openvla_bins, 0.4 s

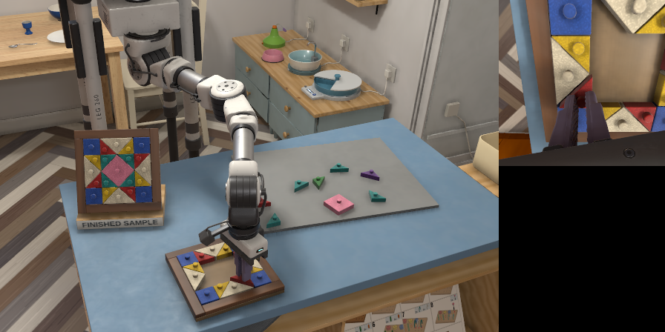R -13 239 1266, 0 84 55, -61 -44 66, 11. Base. Camera 936, 1 -84 -54

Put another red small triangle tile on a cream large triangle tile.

130 133 129 128 128 128 48 128 128 128
